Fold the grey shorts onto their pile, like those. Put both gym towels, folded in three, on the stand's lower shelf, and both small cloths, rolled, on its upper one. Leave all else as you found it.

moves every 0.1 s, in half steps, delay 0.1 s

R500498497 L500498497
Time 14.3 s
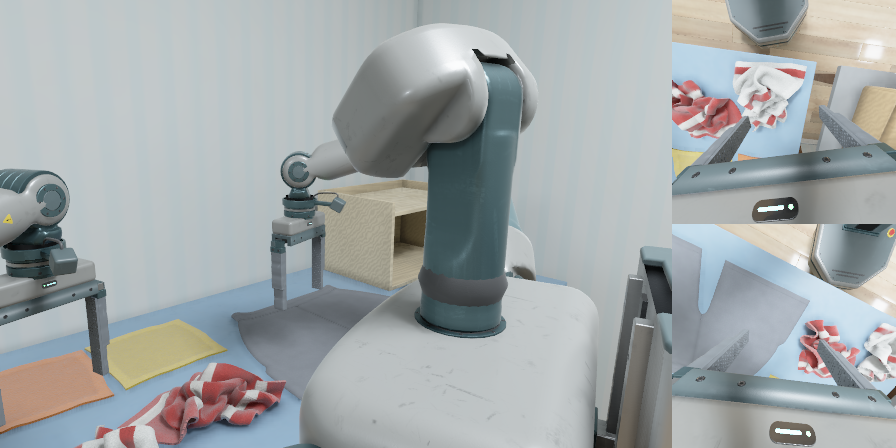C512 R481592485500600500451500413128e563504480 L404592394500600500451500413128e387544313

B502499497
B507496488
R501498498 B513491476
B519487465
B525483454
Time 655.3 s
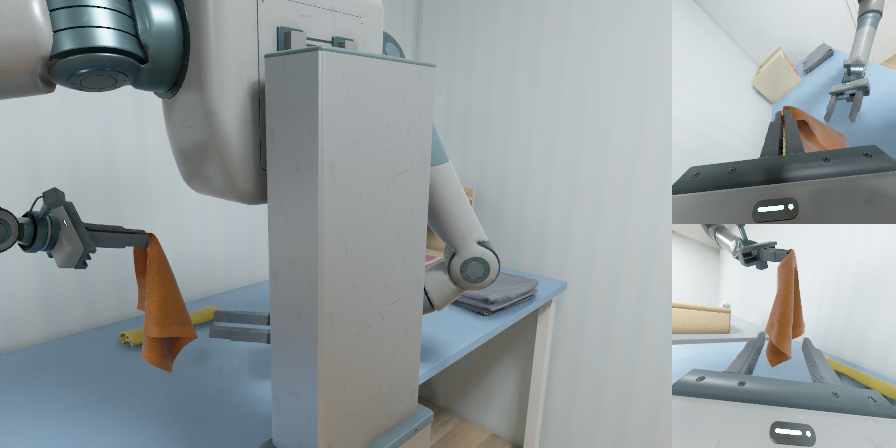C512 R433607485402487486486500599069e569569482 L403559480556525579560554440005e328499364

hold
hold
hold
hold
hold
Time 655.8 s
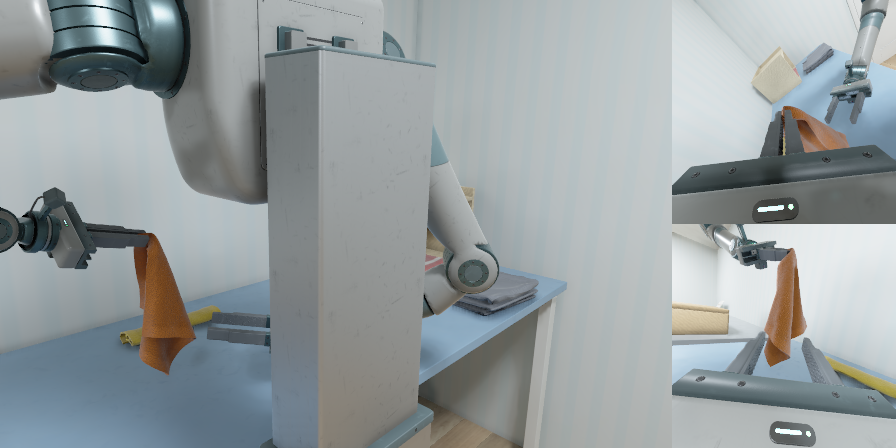C512 R432608485402486487487500599069e567570479 L403559480556525579560554440005e328499364

R504498501
hold
R503500502
hold
hold
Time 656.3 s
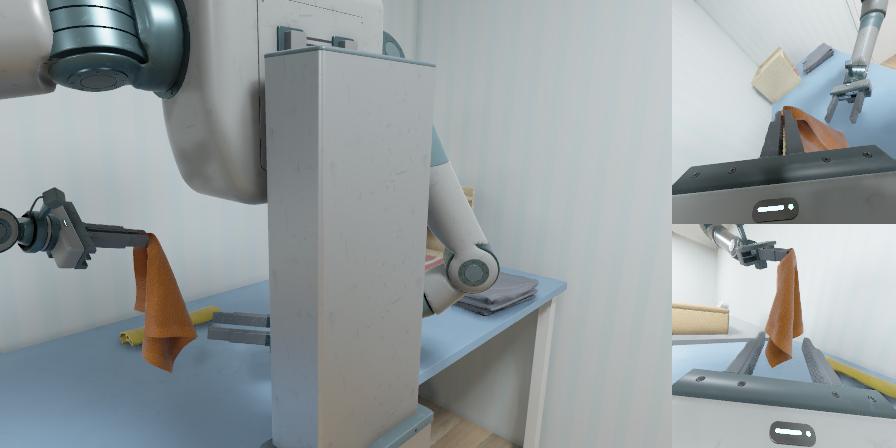C512 R432608485402486487487500599069e568570479 L403559480556525579560554440005e328499364

hold
hold
hold
R503498500
hold
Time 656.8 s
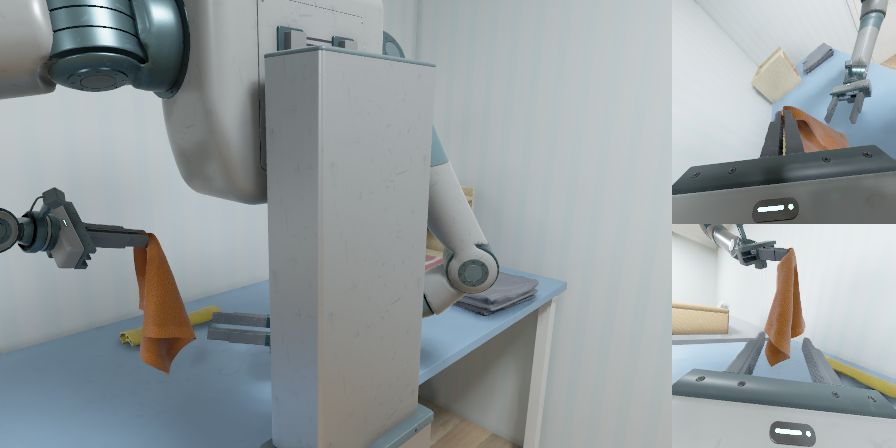C512 R432608485402486487487500599069e567570479 L403559480556525579560554440005e328499364

hold
hold
hold
hold
hold
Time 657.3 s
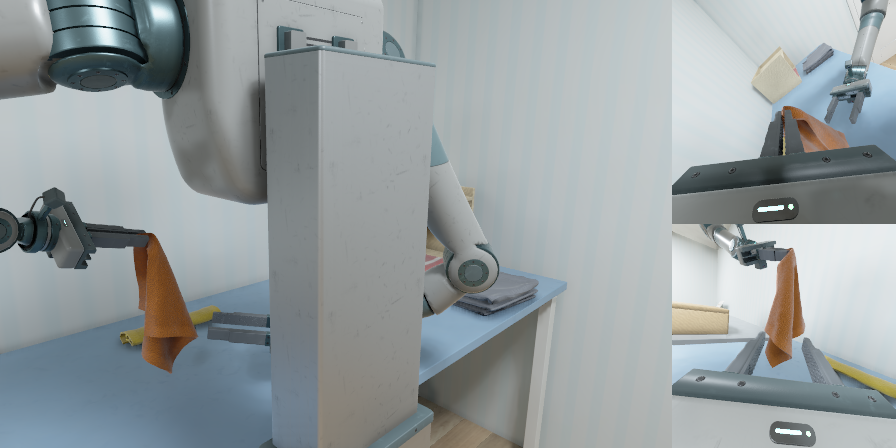C512 R432608485402486487487500599069e568570479 L403559480556525579560554440005e328499364

hold
hold
hold
hold
hold
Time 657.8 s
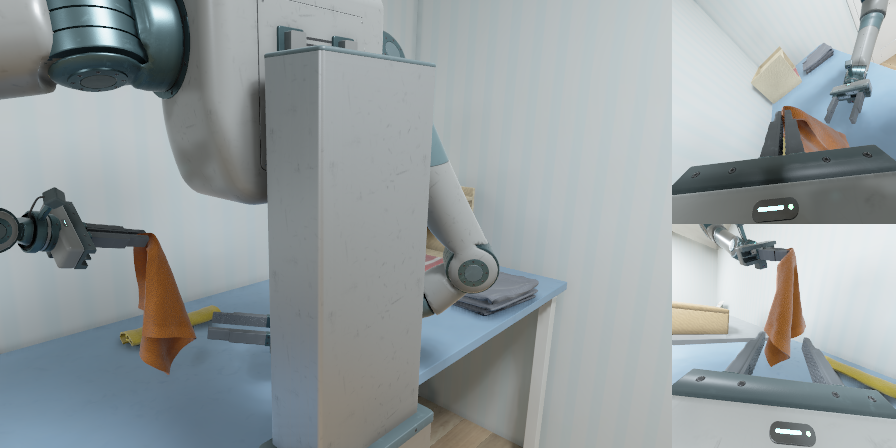C512 R432608485402486487487500599069e568570479 L403559480556525579560554440005e328499364

hold
hold
hold
hold
hold
